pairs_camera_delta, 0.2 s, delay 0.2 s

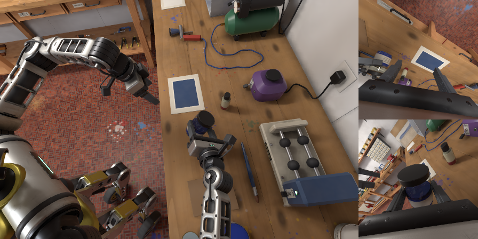R 71 23 633, -15 -66 74, 92 19 35, 63. L -96 -96 632, 44 33 83, -36 -79 50, 82. Camera 717, -9 -42 -90

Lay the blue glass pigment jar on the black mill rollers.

R: position x=+53 y=+15 z=-28 rotation rx=-4.5 ry=-6.4 rz=+22.2 grip=-10 | L: position x=-21 y=-24 z=+2 rotation rx=-0.1 ry=+7.3 rz=-9.1
